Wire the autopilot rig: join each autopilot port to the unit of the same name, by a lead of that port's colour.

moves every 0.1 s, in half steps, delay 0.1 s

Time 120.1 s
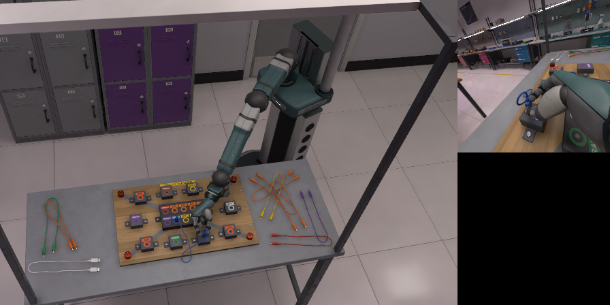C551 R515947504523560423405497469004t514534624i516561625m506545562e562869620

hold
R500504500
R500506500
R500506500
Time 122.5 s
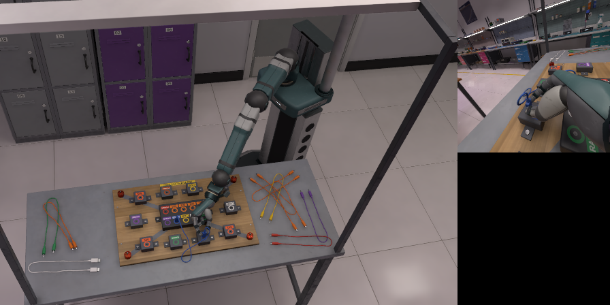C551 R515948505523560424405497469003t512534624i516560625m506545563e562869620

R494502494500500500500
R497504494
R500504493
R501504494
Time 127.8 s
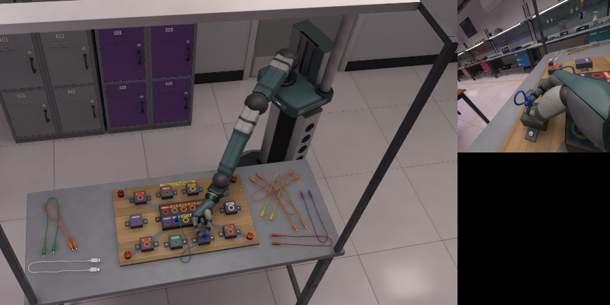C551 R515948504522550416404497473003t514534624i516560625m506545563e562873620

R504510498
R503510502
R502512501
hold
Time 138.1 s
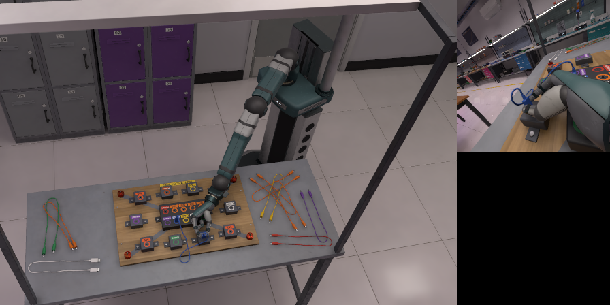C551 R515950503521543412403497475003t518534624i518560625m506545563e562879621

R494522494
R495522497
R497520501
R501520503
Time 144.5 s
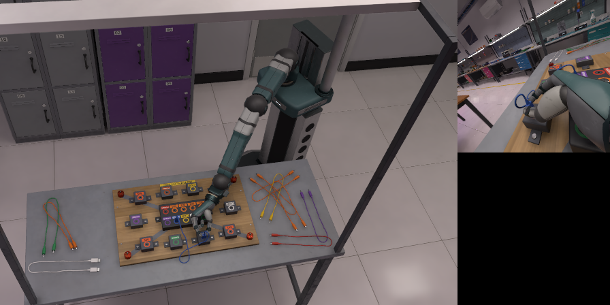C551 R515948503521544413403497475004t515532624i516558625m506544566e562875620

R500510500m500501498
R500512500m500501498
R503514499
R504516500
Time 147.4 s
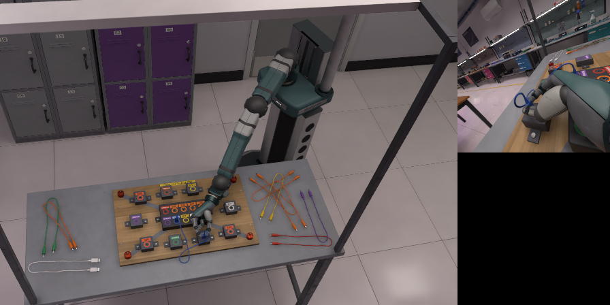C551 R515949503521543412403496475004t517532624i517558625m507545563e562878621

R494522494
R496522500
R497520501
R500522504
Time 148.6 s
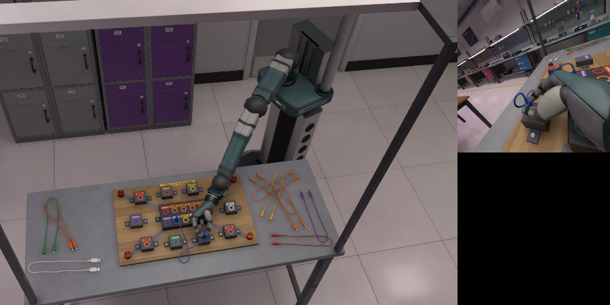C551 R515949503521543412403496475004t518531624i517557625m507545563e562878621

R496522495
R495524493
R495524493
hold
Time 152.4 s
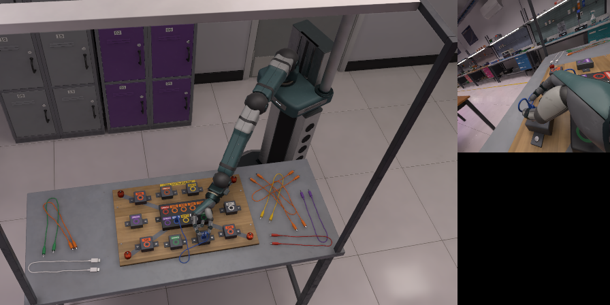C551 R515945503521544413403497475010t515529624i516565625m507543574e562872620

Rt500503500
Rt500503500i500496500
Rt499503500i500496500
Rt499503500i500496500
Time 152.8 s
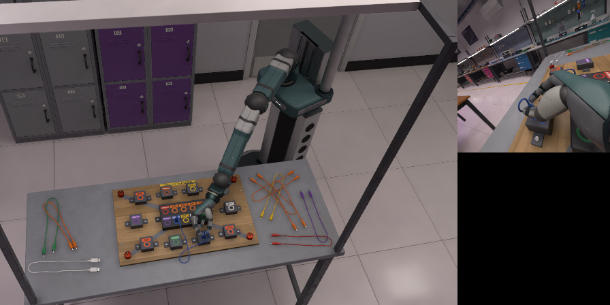C551 R515945503521544413403497475004t516533624i516561625m507543574e562872620

Rt500503500i501496500
Rt500504500i500496500
Rt500504500i500496500
Rt500504500i500496500
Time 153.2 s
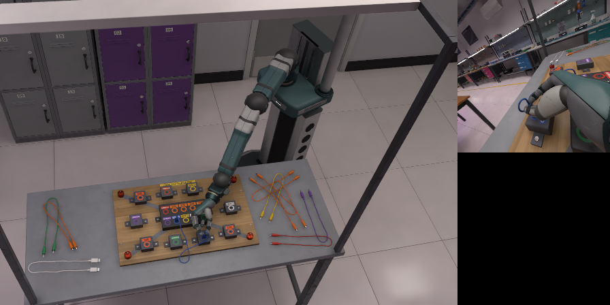C551 R515945503521544413403497475000t515536624i516556625m507543574e562872620

Rt500501499i500498499
Rt501507498i502492498m500500498
Rt501512496i502487495m500500497
Rt501513496m500500497
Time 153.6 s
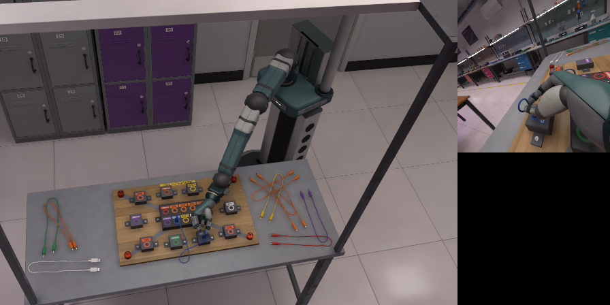C551 R515945503521544413403497475000t515538624i517555626m507543573e562872620

Rm500500497
Rm500500497
Rm500500497
Rm500500497
hold
Rt501514495i502486494m500500497
R500504500t502518494i503483493m500500497
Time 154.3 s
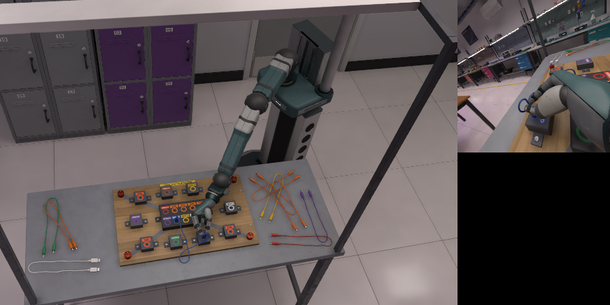C551 R515945503521544413403497475000t515538624i516554625m507543567e562872620

R502510501t502518493i503482492m500500497
R502514501m500501498
R500516500t501518493
R499516497
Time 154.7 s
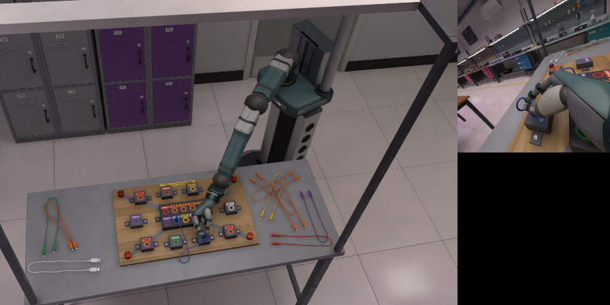C551 R515946503521544413403497475000t519539624i526553626m507544564e562873620

R499518497i493484493m500501499
R501518498
R503518499
R502518501
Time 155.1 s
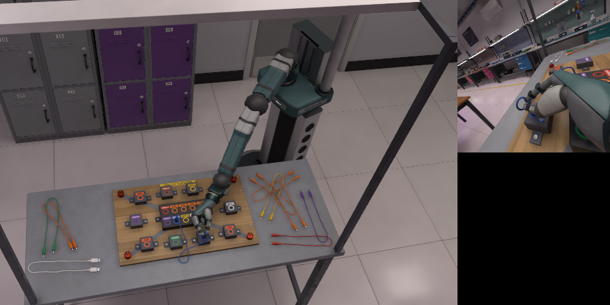C551 R515946503521543412403497475000t519540624i525554626m507545563e562874620

R501518503
R499518502
R497518501
R498516499
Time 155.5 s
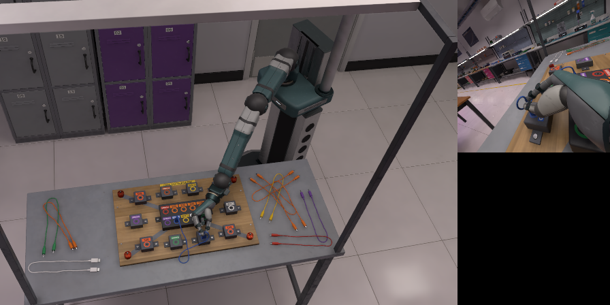C551 R515946504521543412403497475000t520540624i524555627m507545563e562874620

R499516497
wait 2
R499508497
R499502497t497510496i495486494m500499502
R499500497t496497499i493499497m500499506
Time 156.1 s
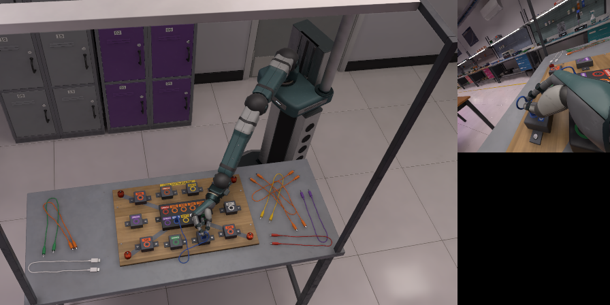C551 R515946503521543412403497475000t519540624i524555626m507545563e562873620

Rt497488500i493510499m500498509
Rt498487500i496513499m500499508
Rt498487501i497513500m499500506
Ri499506500m500500502
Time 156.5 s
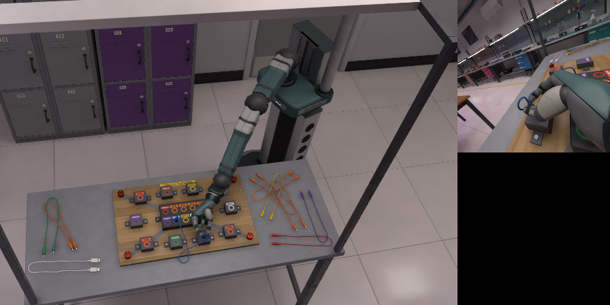C551 R515946503521544413403497475006t516532624i517562625m507543571e562873620

Rt500498500i499501500m500500502
Rt500501500m500500501
R498496499
R498492499t500505500i500497500
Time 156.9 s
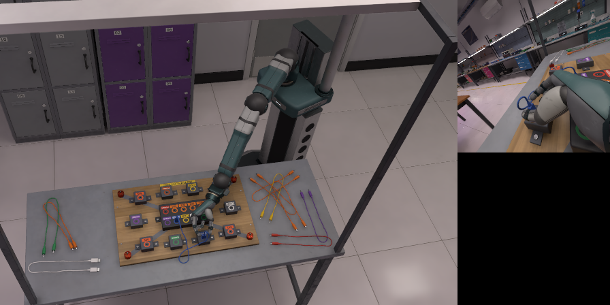C551 R515946503521544413403497475015t515525624i515568625m506543574e562873620

Ri500496500
Rt500504500
Rt500504500i500496500
Ri500496500
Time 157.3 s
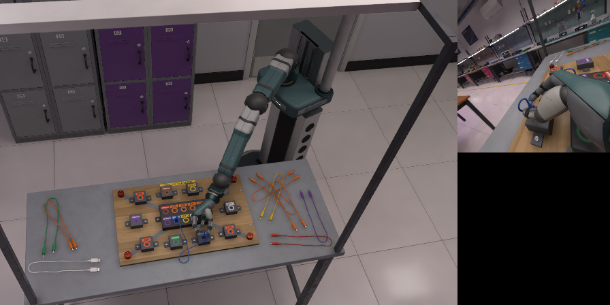C551 R515945503521544413403497475009t515530624i515564625m506543574e562872620

Rt500503500i500496500
Rt500504500i500496500
Ri501496500
Rt500504500i501496500
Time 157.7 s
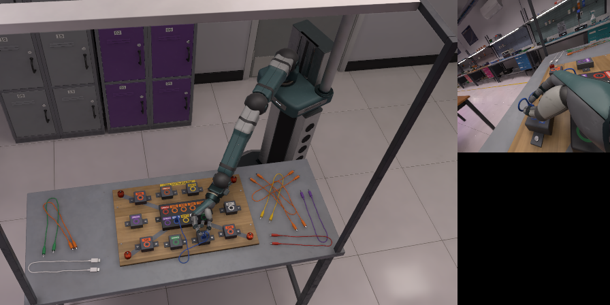C551 R515945503521544413403497475002t515534624i516560625m506543574e562872620

Rt500504500i501496500
Rt500504500i500496500
Rt500505500i500496500
Rt500502499i500499499
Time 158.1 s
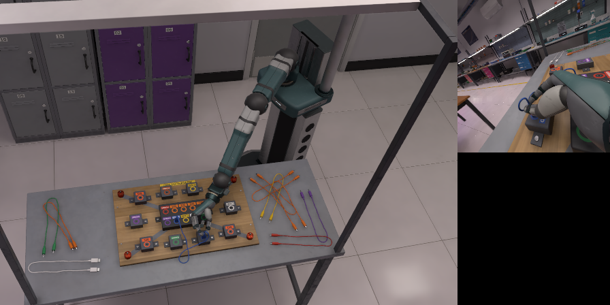C551 R515945503521544413403497475000t515537625i516556626m506543574e562872620

Rt500505498i501495498m500500499
Rt501511496i502489496m500500497
Rt501512496
Rt500510497i501491497m500500497
Rt500507499i501494499m500500497
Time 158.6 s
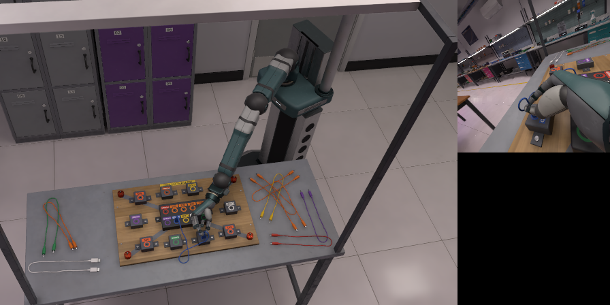C551 R515945503521544413403497475000t516538624i517554625m506543572e562872620

Rm500500497
Rt500507498i501494498m500500497
Ri501493498m500500497
R500502500t500509497i501491497
R500506500t500511497i501490497m500500497
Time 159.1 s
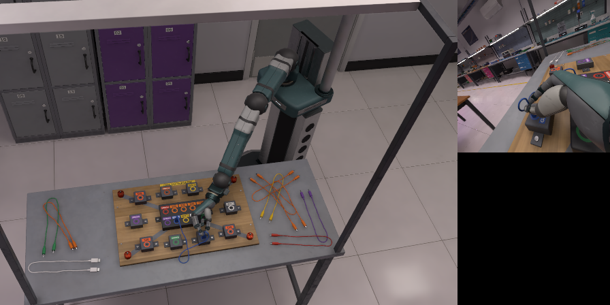C551 R515945503521544413403497475000t515538625i516555626m506543568e562872620

R502512501
R502518504t501512496i502489496m500501498
R503524502t500513495i502487495m500501498
R500528500t500515495i503485494
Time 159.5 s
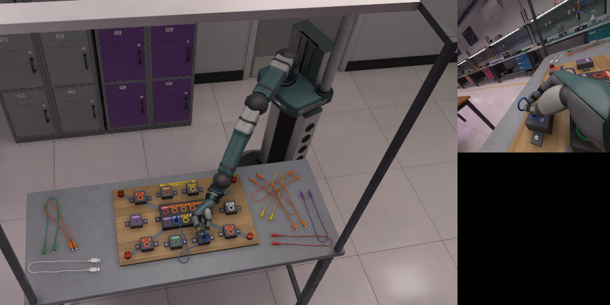C551 R515945503521543412403497475000t517539625i516555626m506544565e562873620

R501530498t499517494i503483493
R503530499t499519493i503481492
R504530500t498521492i502480491
R503528502t498520492m500501499
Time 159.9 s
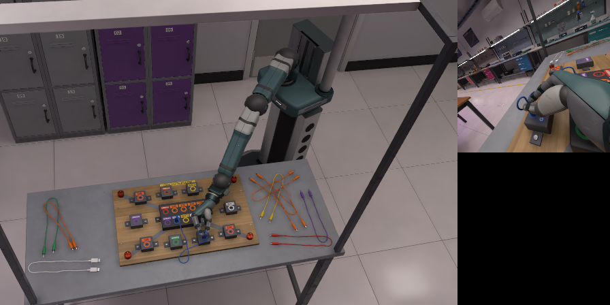C551 R515946503521542412403496475000t520539625i518555626m506545563e562875620

R503526502
R502524501
R498524499
hold
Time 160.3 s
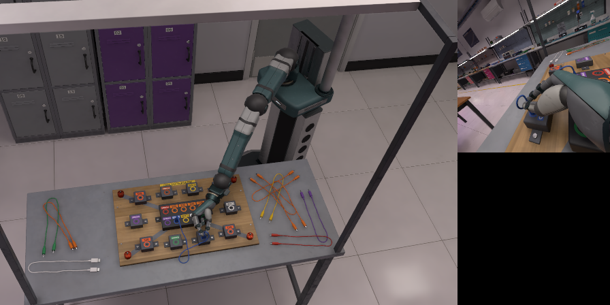C551 R515947504521542412403496475000t522540624i521556627m506545563e562875620

R501524498
hold
hold
R501518498t497528487i500470485m500499501
R501512498t499532484i501465481
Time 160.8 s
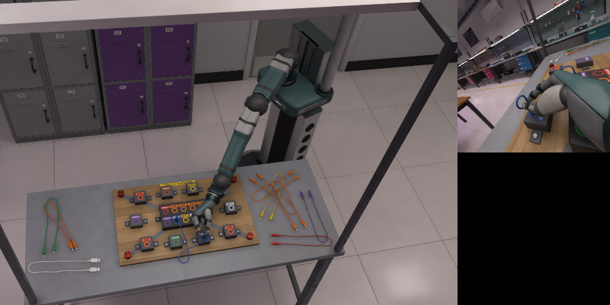C551 R515947503521542412403496475000t522540624i521556626m506545563e562875620

R501506498t497522489i500473486m500499503
R501504498t496503497i499494496m500500506
Rt496488500i497511499m500501508
Rt496487500i498513499m500500506
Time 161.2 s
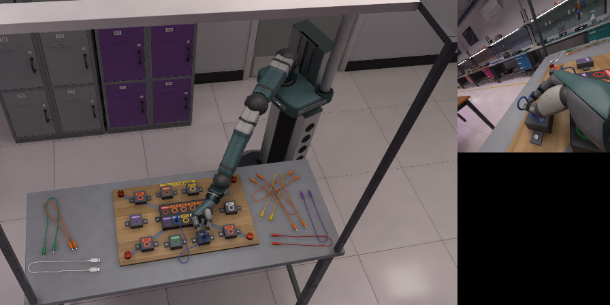C551 R515946503521543412403497475000t518539624i517555625m506544567e562873620

R500506500t496485501i497514500
Rt498491501i498513501m500500502
Rt500498500i498509501m500500502
Ri500500501
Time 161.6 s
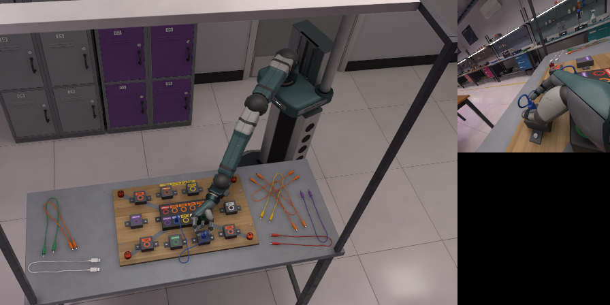C551 R515947503522544413403497475018t514525625i515570625m506545572e562874620

Rt501502500i501496500m500499501
Rm500499501
R498490508t500501500i500497500
R494474522500502500500
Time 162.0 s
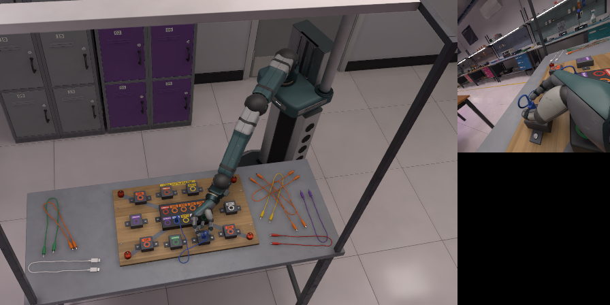C551 R515947503522544413403497475014t515526625i515568625m506544574e562874620

R495452532
R498432531502502501500
R513428540507498504500t500498500i500502500
R536446558517494507500
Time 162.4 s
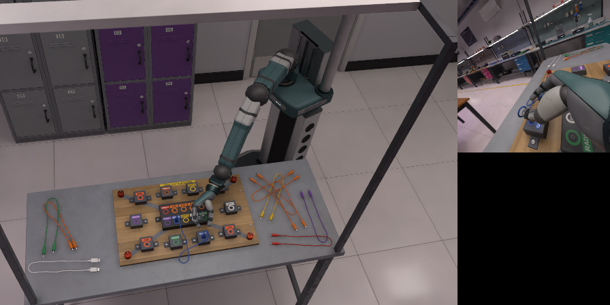C551 R514936509520545413403497476013t515527624i515567626m506543574e561860622

R555466576523490511500
R564482584527486513500
R568492586528484516500
R569496584529484514500
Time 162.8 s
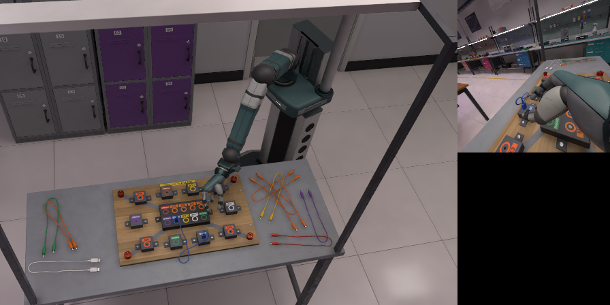C551 R525929526521560423405493468016t515525624i515569626m506544574e565838627

R569496584529482514500
R569496584527480513500
R571498585527480513500
R572498584527478513500
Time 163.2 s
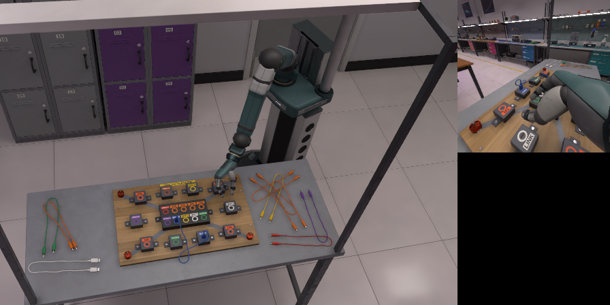C551 R538929545523575438411490455016t515525624i515569626m506544574e570822635

R570498583527478513500
R569498584527476513500
R569502584527474513500
R570504583526474511500
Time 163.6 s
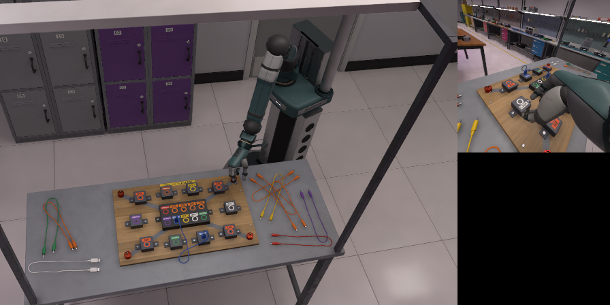C551 R552929563523587457421491440016t515525624i515569626m506544574e576811643

R569516580524474510500
R565536575523474511500
R557556568520474509500
R551572560518478508500
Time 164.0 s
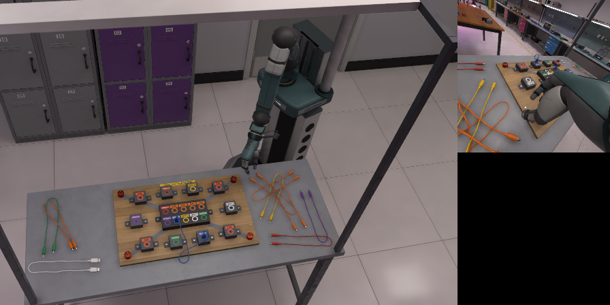C551 R565934581521595476434496425016t515525624i515569626m506544574e581805648

R538578546513484505500
R523578525508490502500
R510568511
R503548502
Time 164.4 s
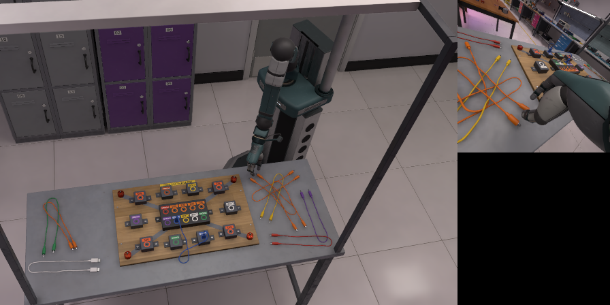C551 R572950589520597486442500419016t515525624i515569626m506544574e581812640

R502526501
R500510500
hold
hold
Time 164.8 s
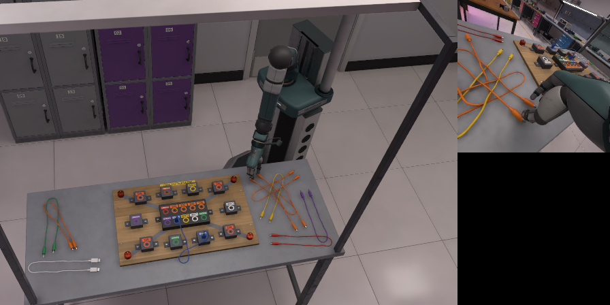C551 R572955589520597486442500419016t515525624i515569626m506544574e579818635

hold
R491506488t500503499i500496499
R486514476500502500500t501507499i501492498m500500498
R487520479t500505500i500494500m499500500
R494520490m500500501
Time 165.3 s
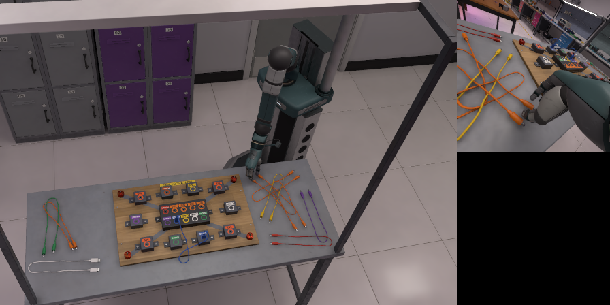C551 R570957587520597486441500419012t515527624i515566625m506543574e578820633

R498516499t500502501
R500510500t500502500i500498500m500500501
R498506499t500507498i501493498m500500498
R500504500t500501500i500499500m499500500
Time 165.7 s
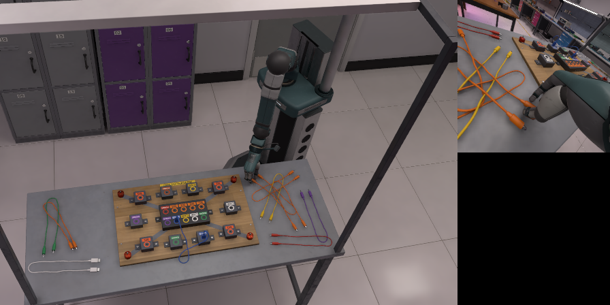C551 R570960586520597486441500419007t515531624i515562626m506543575e577823631

R500504500i500501500m500501500
Ri499503501m500500501
Rt500496501i500497501
hold
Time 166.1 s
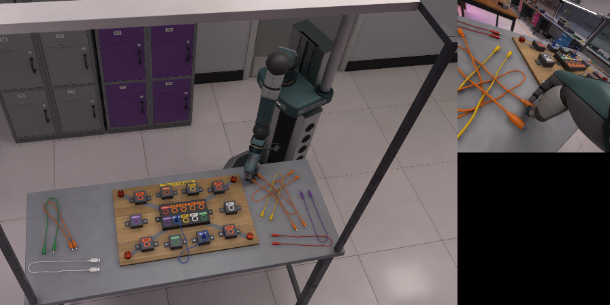C551 R570960586520597486441500419003t515534624i516560625m506544574e577823631

R499504502i501495500
Rt500499500i501493499
Ri501493499
Rt500505499i501495498m500500499
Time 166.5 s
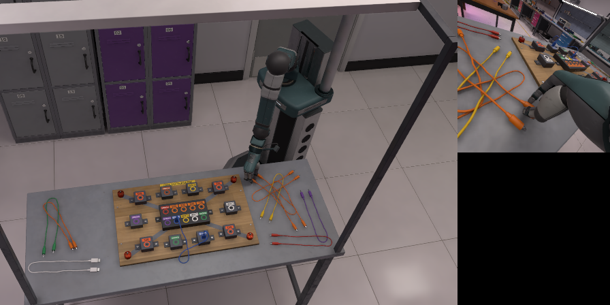C551 R569960585519597485441499419004t516531624i516556626m506543574e577823631

Rt500510498i501492497m500500497
Rt501513496i502489495
Rt500512497m500500497
Rm500500497
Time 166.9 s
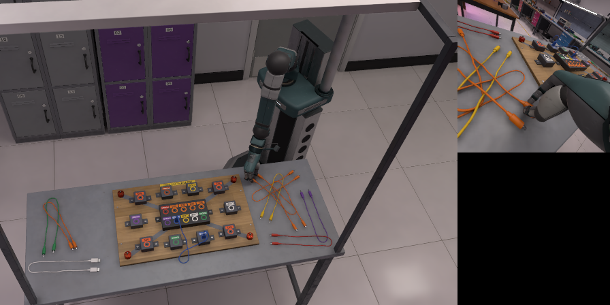C551 R569960586520597486441500419001t516533624i516554625m506544572e577823631

Rt500512497m500500497
Rm500500497
hold
R499504497502498501500m500500497
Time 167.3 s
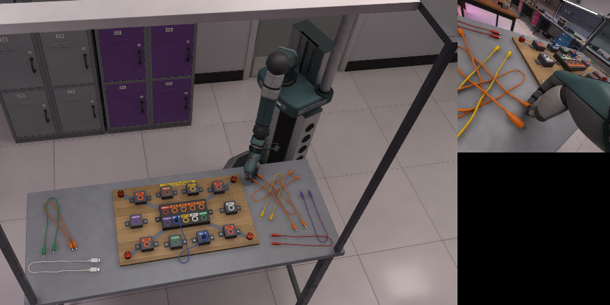C551 R570960586520597486441500419001t516533624i517554625m506544568e577823631

R498502492505488507500
R495500485509476517500
R494500483509470519500m500500497
R495500481509470519500
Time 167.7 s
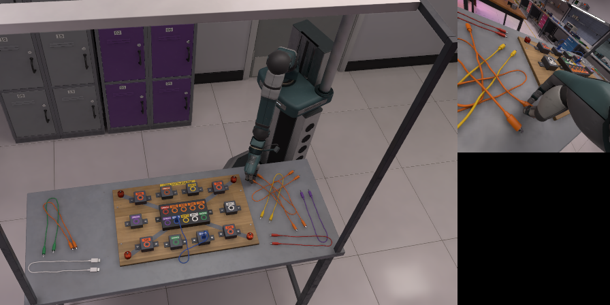C551 R569960584513599492451500413001t516533624i517554625m506544566e578823631

R497500482509470519500t501511497i501491497m500501498
R498500483507470520500t501510497i501492497m500501498
R498500483504470521500t501506498i500495499m500501499
R498500483504470521500m500500501
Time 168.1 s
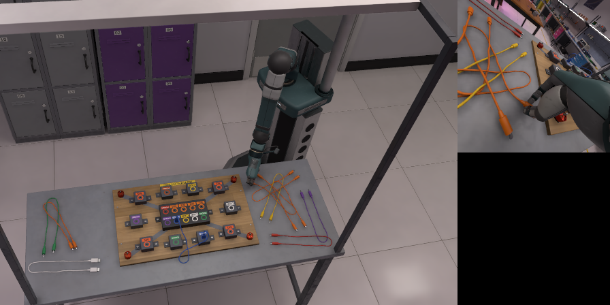C551 R568960581500600499471499404002t515533624i516554625m506545563e579822631

R501502482504470521500t502508498i501494498
R503502483501470522500t502506499i501495498
R503502483500470523500i501495498m500500501
R502502485499470522500t501508498i501494498
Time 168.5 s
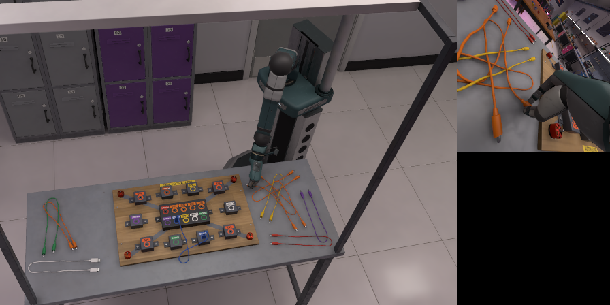C551 R567960577484599499493498400002t516533624i516555625m506545564e580823630

R504502486499472522500t501510497i501493497
R505502487496472523500t501511497i501492497m500500499
R506504485495472525500t501512497i501491497
R507504488493472524500t502513496i502489496m500500498
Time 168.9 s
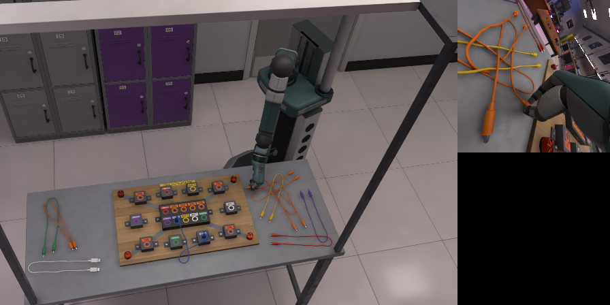C551 R568960574469595493514497401002t515533624i516554625m506545564e582825629

R507504488492474525500
R506506490490474524500
R508508491488476525500
R510508492488476525500
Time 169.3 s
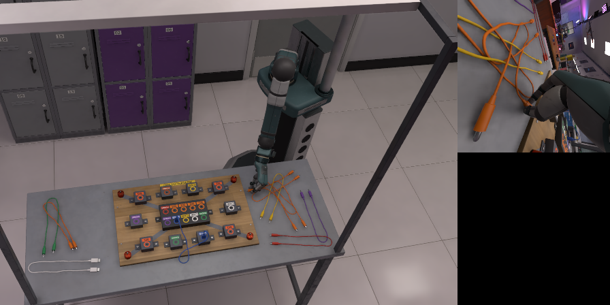C551 R568960571455587480533496406001t515534624i516555625m506545563e583827627

R509510493487478527500
R507512495485480526500
R507512495482482527500t502512497i502488496
R509514493481482528500
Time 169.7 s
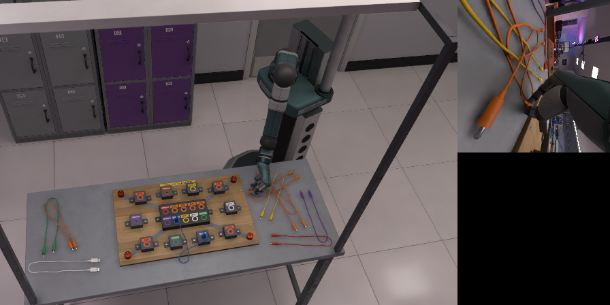C551 R570960569444574464549494413001t514533624i517554625m506545563e585832623

R509514493479484527500
R507516495480486526500
R505514496488492516500
hold
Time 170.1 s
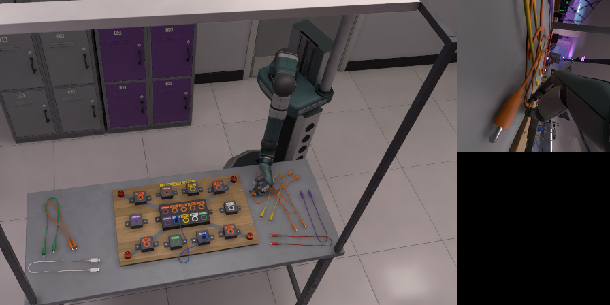C551 R571961567436556448559493420001t510532624i517552625m506545563e586841619

R501510498
hold
Rt506514496i502490496
Rt506511497i501495498m500500502
Rt505504499i499504500m500499507
